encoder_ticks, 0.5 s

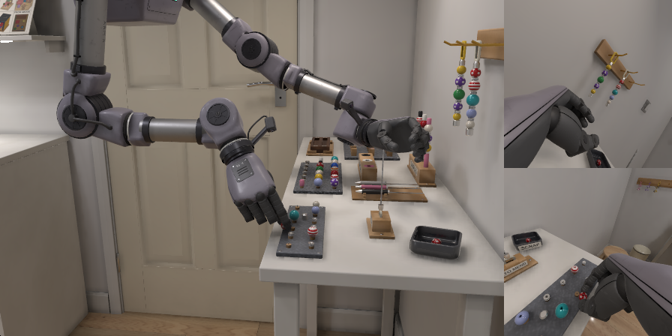R joints -18 -1 107 -31 -60 92, 391 -334 24, 40 18 -90, 27 -96 -7, 2, tips 15 35 124, 22 60 126, 5 43 69, -12 41 61, -27 38 56. L joints 42 -17 27 100 -43 -51, 619 -186 142, 0 -98 -19, -95 6 -29, 21, tips 15 -29 125, 22 -65 126, 5 -65 125, -12 -65 122, -32 -65 109. Torso joints 620. Base. Camera 481 -1140 338, -17 95 -25, 99 17 -2
1845,2035,3261,1694,1367,3096,2,15,35,124,22,60,126,5,43,69,-12,41,61,-27,38,56,2525,1849,2355,3190,1557,1468,21,15,-29,125,22,-65,126,5,-65,125,-12,-65,122,-32,-65,109,620,0,0,2048

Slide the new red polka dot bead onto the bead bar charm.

1873,2067,3348,1798,1305,2948,0,16,39,123,22,56,125,5,43,69,-11,41,61,-27,38,56,2527,1850,2351,3193,1557,1465,20,15,-30,124,22,-65,125,5,-65,125,-13,-65,122,-32,-65,109,620,0,0,2048
